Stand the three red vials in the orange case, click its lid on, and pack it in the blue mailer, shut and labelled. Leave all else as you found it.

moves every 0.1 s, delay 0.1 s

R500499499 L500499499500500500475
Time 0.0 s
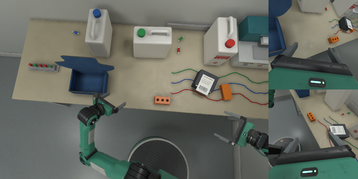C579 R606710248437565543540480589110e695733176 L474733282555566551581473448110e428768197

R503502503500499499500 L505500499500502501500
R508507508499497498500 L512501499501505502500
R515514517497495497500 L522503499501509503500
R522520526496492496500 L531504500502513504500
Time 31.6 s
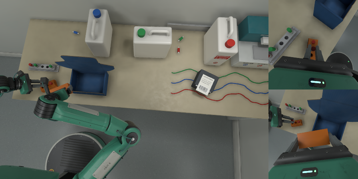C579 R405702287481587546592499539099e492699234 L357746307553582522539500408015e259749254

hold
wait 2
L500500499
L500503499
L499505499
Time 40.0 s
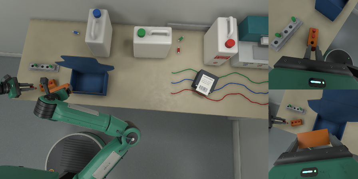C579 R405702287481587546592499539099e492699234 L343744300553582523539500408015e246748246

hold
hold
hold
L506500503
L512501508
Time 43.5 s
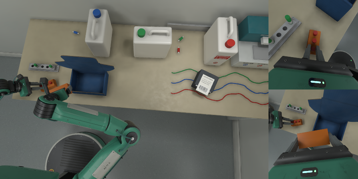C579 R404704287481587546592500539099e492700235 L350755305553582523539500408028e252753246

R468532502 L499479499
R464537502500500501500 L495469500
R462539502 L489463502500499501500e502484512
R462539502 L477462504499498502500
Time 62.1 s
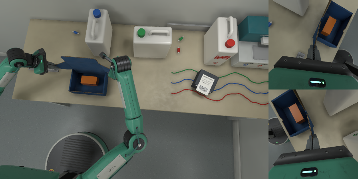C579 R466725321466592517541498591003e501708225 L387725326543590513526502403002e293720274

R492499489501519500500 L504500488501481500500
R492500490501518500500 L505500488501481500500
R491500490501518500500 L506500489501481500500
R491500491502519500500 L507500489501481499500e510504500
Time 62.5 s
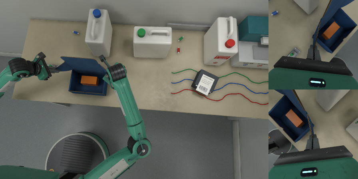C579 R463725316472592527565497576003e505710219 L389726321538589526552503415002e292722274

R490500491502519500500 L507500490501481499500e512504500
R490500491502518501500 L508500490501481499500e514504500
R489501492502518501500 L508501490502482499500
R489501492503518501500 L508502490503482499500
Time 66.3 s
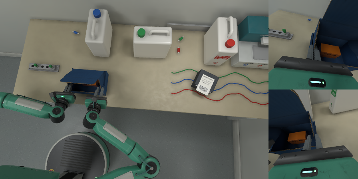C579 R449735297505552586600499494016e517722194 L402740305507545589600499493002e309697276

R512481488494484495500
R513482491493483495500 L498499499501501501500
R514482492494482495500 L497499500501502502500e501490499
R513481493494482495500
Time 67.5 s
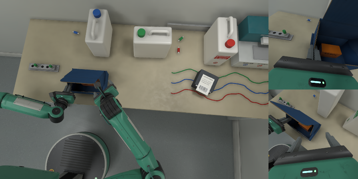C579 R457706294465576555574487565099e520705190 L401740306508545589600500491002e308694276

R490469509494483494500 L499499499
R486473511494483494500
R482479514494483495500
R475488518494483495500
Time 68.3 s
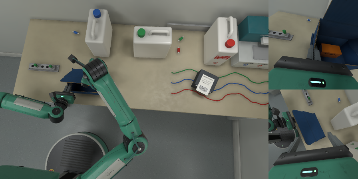C579 R439693308459589519531494595102e500695226 L401740305507544589600501491002e308694276

R460505524495483495500
R464510518496487496500
R469516509498492497500
R479518501499497498500
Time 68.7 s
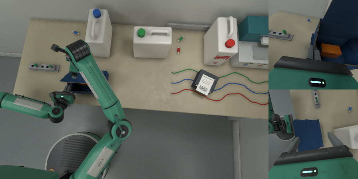C579 R423697318462592504509500600102e482690242 L401740306508544589600500491002e309694276

R487514498
R493507498
R497502498
hold
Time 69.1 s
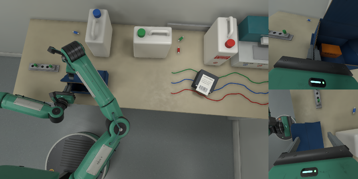C579 R418702318463593502508500600102e480693244 L401740306507544589600500491002e309694276

R499499499
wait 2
R499500498
R500503496
R500506493500499501500
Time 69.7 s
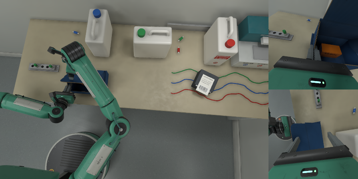C579 R418703317463593503508500600102e480693244 L401740306508544589600500491002e309694276

R500509488
R499510485498500500500
R499513485497500500500
R498515486496500500500
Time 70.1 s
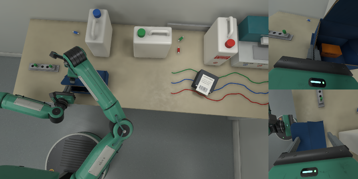C579 R418707313462593501507502600102e483697242 L401740305508544589600500491002e309694276

R498517488496500500500
R498519490497500500500
R498520494497500500500
R499520496497500500500
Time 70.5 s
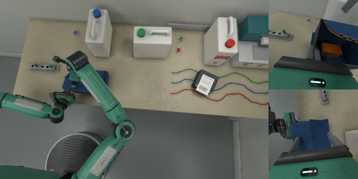C579 R418714309462592496508507599102e486701240 L401740305508544589600500491002e309694276

R499521499496500500500
R499521501496500500500
R499520504496499500500
R499519506496499500500
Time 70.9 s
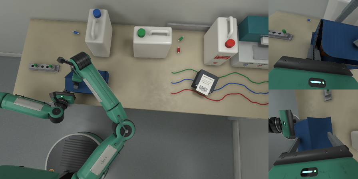C579 R418722309461592490507514599102e485705240 L401740305508545589600500491002e308694276

R499519508495500500500
R499517508495500500497
R499513507495500500500
R499509507496500500497
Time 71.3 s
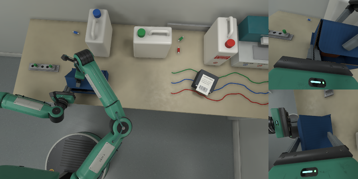C579 R419729313461590482506522597099e482707243 L401740306507545589600501492002e308694276

R499505504499500500497
hold
R499500500501501499497
hold
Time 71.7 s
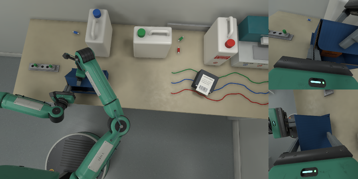C579 R419731314460590480506525597094e479708244 L401740306507545589600501492002e309694276

R499500500501500500497
hold
R499500500501500500497
hold
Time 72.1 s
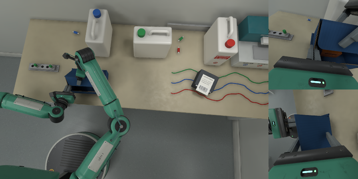C579 R419731314460590480507525597089e479708244 L401740306507545589600501492002e309694276

R499500499500500500497
hold
R499500500501500500497
hold
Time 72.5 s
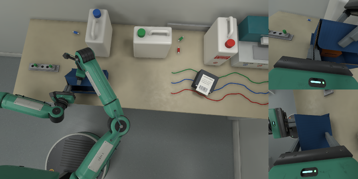C579 R419731314460590480507525597084e479708244 L401740306507545589600501492002e309694276

R499499499501500499497
hold
R499499499500500500497
hold
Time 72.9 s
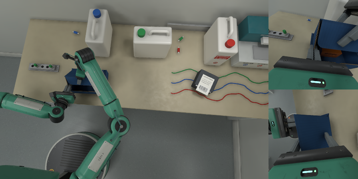C579 R419731314461590481507524597079e479708244 L401740306507545589600501492002e309694276

R498499499500500500497
hold
R498499498500500500497
hold
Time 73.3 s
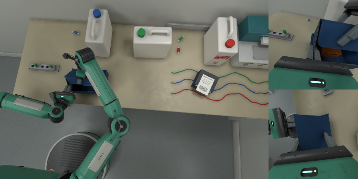C579 R419731314461590481507524597075e479708244 L401740305507545589600501492002e309694276

R499499498500500500497
hold
R499499499499500500497
L499499500500500500500
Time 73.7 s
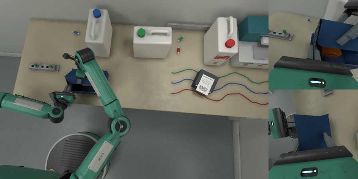C579 R419731314461590481507524597072e479708244 L401740305507545589600501491002e309694276

hold
L499500500500500500510
hold
R499500498500500500503
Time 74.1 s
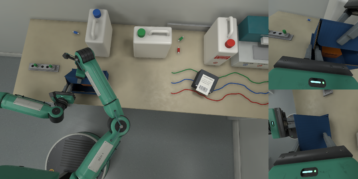C579 R419731314461590481507524597071e479708244 L401740306507545589600501491012e308694276

hold
R499500499500500500497 L499498497
R499500498 L499496492e502491499
R499501496501500500500 L498493486e506480497
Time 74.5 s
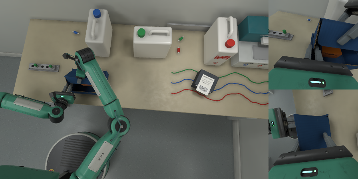C579 R419731314461590481507524597072e479708244 L401740305507545589600501491012e308694276

Re502499499 L498488478e506481497
L497485471e507479496
L493484469e504473495
L489483470e502468493
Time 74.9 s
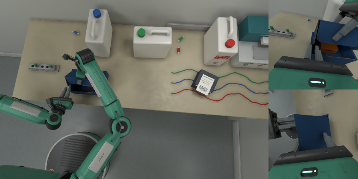C579 R419731314461590482507523597072e481707243 L400735295508545589600501491012e311685274

L486484476e500469492
L486487482e496477494
L488491488e495490497
L491494492
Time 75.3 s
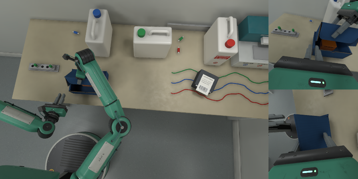C579 R419731314461590482507523597072e480707243 L395729286508545589600501491012e311672271

L495497495
hold
hold
hold
R498503497505500499500 L497498506498501500517
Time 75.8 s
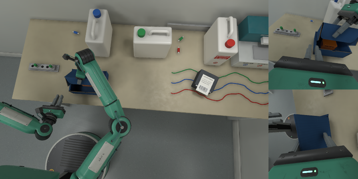C579 R419731314461590482507523597072e481707243 L393728285507545589600501491012e309671271

R498506495510500499500 L494496513494503501500
R498509493513500499500 L490493523490505502500
R499511493514500499500 L488491530486507502500
R499512493515500499500 L486490535484508502500
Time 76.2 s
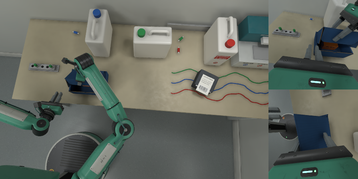C579 R418733312462592493507511599073e486709240 L391727290510552585599502487012e302671271

R499513493516500499500 L486489536483508502500e461500496
R499513494516500499500 L486489535483508502500e469499495
R499512493514499499500 L487489534484508502500
R499511490505499499500 L488490529487507502500
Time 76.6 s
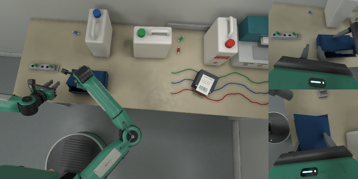C579 R418737310463592516508486599073e494713232 L386723305516572568597502476029e285671270

R499509486495500500521 L489492523489506502500
R498508484487500501500 L493494516492504501500
R499508486484500501529 L495497511495502501500
R499508491485500500500 L498499505
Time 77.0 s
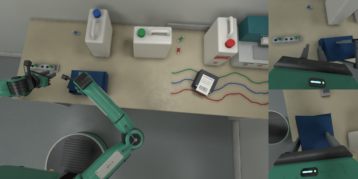C579 R418740305463592515507486599094e497715229 L382720316518583553595500468029e280672270

R499508495488500500500
R499508497
R499508498496500500500
L499499499
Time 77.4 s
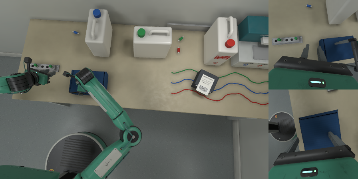C579 R418743303462593502507501600109e494715231 L382720318518584552594500467029e280672270

R499504498
hold
hold
R499504498498500500500
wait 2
L500500500
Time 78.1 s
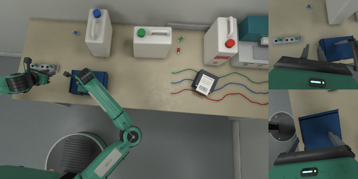C579 R418743303462593502507501600109e494716231 L382720318518584552594500467029e280673270

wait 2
L499499499
hold
R499498498
R499487498
R500476499
R501468499
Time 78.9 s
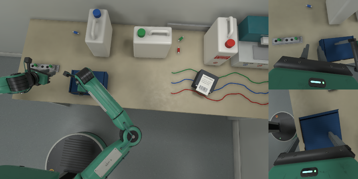C579 R418742303462593500507503600109e494715232 L382720318518584552594500467029e280673270

R507470498501501499500 L503500498
R517477498503502498500 L512503498
R529487497504503497460 L523507497
R539496496505503496460 L534509496500501500500
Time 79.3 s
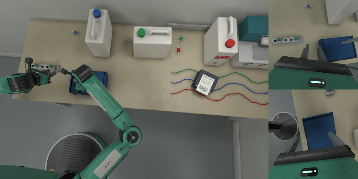C579 R421730303464593502509501600109e495709232 L384720318518584552594500467029e282673270

R547502496507504496460 L538510496
R551504495508505495460 L535509496500500500500
R553504495508505494461 L527508496e530504503
R553503495507505494500 L517505497e520501501
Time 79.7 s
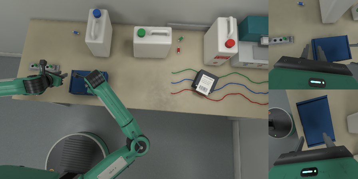C579 R440730301470594513514491599067e505709220 L399725316518584551594500467029e296675272

R553503495508505494500 L509502498
R554503495508505494500
R554503495508505495500
R554503495508505495500
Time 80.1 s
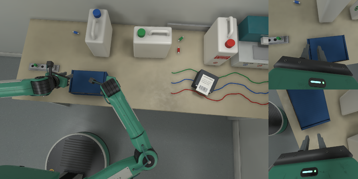C579 R464732299479594526520478596030e514709205 L404727315518584551594500467029e302675273

R554502495508505494500e514495467
R554503494508505494500
R554502494508505494500
R554502495508505494500
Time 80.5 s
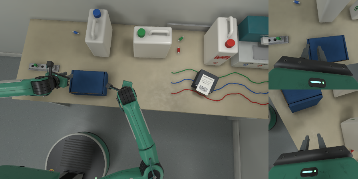C579 R487734297489592538525466591030e520707190 L404727315518584551594500467029e302675273

R554502495508505494500
R554502495508505494500
R554503494508505494500
R554502494508505494500
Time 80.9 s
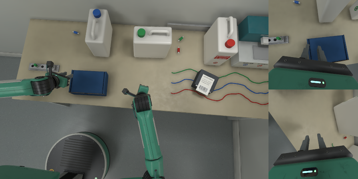C579 R511735295500587548528454584030e523707178 L404726315518584551594500467029e302675273

R554502494508505495500
R554501495508506495500
R554502495508506494500
R554501494508505494500
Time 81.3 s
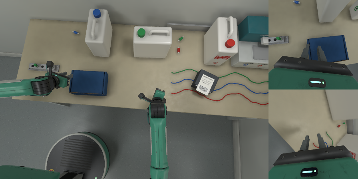C579 R534737293510581558530442576030e524706169 L404726315518584551594500467029e301675273

R554501494508505494500
R554501493508505494500
R553502494508505494500
R554501494508505494500
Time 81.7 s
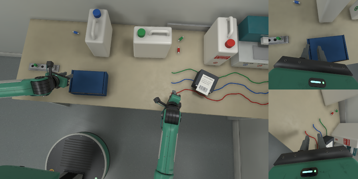C579 R558738290521573565530431566030e524706163 L404726315518584551594500467029e301675273

R554501494508505494500
R553501493508505494500
R547500494508505495500
R540499495507504496500e500502510
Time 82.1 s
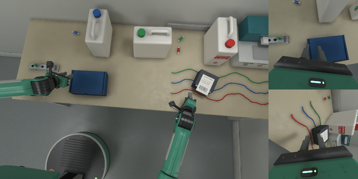C579 R581739287532563571528422556030e524707163 L404727315518584551594500467029e301675273

R530499496505503497500
R520498497503502497500
R510499498502502498500
R503499499501501499500
